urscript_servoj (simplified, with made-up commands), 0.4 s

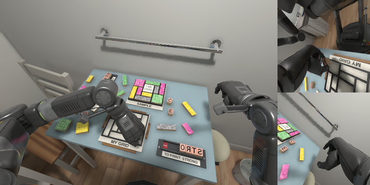R joints 26 16 -10 132 14 -93 12, 481 -178 191, 33 3 -94, 93 18 33, 34, tips 14 13 124, 15 80 125, 7 44 74, -10 40 66, -21 39 60. L joints 47 48 -54 127 88 -80 -71, 302 108 86, 26 -11 -96, 67 73 10, 13, tips 15 -28 124, 16 -67 125, 6 -45 63, -10 -43 56, -22 -42 51. Torso joints 262. Base. Camera 103 22 589, 63 19 -75, 27 -96 -2
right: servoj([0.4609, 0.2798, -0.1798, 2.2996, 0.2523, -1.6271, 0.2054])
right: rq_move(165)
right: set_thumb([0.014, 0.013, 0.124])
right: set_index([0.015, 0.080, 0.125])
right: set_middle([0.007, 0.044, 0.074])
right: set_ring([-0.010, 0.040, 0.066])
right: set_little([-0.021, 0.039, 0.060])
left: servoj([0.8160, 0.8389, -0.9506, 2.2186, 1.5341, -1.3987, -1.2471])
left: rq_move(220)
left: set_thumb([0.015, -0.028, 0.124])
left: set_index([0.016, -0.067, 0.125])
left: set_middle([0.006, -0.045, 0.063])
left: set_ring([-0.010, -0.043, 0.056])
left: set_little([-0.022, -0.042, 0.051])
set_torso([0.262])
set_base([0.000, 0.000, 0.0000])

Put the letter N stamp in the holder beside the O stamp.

right: servoj([0.4601, 0.2799, -0.1788, 2.2995, 0.2537, -1.6262, 0.2052])
right: rq_move(166)
left: servoj([0.9477, 0.5487, -1.0738, 2.0532, 1.5228, -1.5409, -1.3927])
left: rq_move(255)
left: set_thumb([0.016, -0.043, 0.120])
left: set_index([0.017, -0.053, 0.121])
left: set_little([-0.021, -0.042, 0.051])
set_base([0.000, 0.000, 0.0006])
